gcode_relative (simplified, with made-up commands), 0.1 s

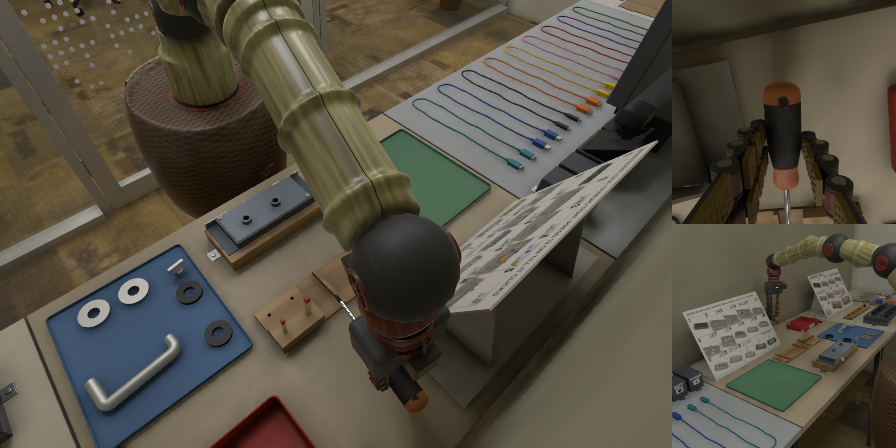R 771 -324 944, 3 10 -99, -34 -93 -11, 31. Base. Camera 826 -517 1479, -39 50 -77, 80 60 -1

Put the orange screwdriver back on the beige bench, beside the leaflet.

G91 G1 X-0.1 Y0.1 Z-16.4 A0.1 B0.0 C0.3 S22.7
